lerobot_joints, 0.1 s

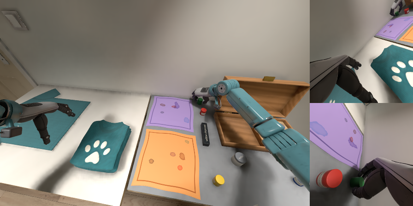R joints 44 43 -20 76 51 -56 -42, 633 -428 29, 25 -32 -91, 79 61 0, 35, tips 15 22 124, 21 72 125, 4 72 125. L joints 48 48 -21 121 58 -90 17, 502 250 169, 0 0 -100, -91 42 0, 96, tips 15 12 123, 21 -106 124, 4 -106 125. Torso joints 245. Base. Head -14 43. Camera 174 -20 523, 70 -18 -69, -25 -97 0
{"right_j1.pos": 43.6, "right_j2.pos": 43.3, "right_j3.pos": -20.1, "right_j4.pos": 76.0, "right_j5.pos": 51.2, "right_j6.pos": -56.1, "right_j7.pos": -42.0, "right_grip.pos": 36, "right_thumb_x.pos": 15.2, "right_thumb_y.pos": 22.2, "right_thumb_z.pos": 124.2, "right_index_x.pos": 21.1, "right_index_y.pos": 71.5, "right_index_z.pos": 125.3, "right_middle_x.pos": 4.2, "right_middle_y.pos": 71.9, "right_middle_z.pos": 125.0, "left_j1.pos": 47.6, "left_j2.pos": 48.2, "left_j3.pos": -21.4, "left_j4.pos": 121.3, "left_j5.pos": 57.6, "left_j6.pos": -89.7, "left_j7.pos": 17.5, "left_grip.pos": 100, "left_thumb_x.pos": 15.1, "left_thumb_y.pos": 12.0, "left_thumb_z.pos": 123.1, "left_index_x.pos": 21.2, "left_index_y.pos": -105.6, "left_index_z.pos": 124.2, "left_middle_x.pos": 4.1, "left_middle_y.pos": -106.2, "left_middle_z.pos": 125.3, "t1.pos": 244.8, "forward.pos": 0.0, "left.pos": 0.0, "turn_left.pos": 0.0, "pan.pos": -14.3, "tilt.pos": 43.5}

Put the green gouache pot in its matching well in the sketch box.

{"right_j1.pos": 43.6, "right_j2.pos": 43.3, "right_j3.pos": -20.1, "right_j4.pos": 76.0, "right_j5.pos": 51.2, "right_j6.pos": -56.1, "right_j7.pos": -42.0, "right_grip.pos": 10, "right_thumb_x.pos": 15.2, "right_thumb_y.pos": 32.6, "right_thumb_z.pos": 124.2, "right_index_x.pos": 21.1, "right_index_y.pos": 60.5, "right_index_z.pos": 125.3, "right_middle_x.pos": 4.2, "right_middle_y.pos": 61.4, "right_middle_z.pos": 125.0, "left_j1.pos": 47.6, "left_j2.pos": 48.2, "left_j3.pos": -21.4, "left_j4.pos": 121.3, "left_j5.pos": 57.6, "left_j6.pos": -89.7, "left_j7.pos": 17.5, "left_grip.pos": 100, "left_thumb_x.pos": 15.1, "left_thumb_y.pos": 11.9, "left_thumb_z.pos": 123.1, "left_index_x.pos": 21.2, "left_index_y.pos": -105.6, "left_index_z.pos": 124.3, "left_middle_x.pos": 4.1, "left_middle_y.pos": -106.1, "left_middle_z.pos": 125.3, "t1.pos": 244.8, "forward.pos": 0.0, "left.pos": 0.0, "turn_left.pos": 0.0, "pan.pos": -14.3, "tilt.pos": 43.5}
